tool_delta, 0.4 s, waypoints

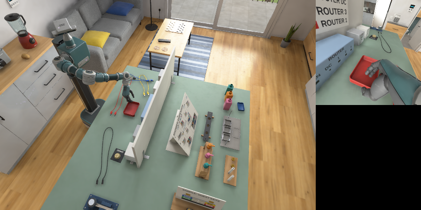R -250 1366 1096, 39 91 -12, -29 0 -96, 36, tips 15 21 124, 24 72 125, 6 73 125, -10 40 66, -21 39 59. Base. Camera 2289, -1 80 60, 100 1 0

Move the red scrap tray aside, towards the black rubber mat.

R493499546500500500501t500500500i500500500m500500500r500500500l500500499
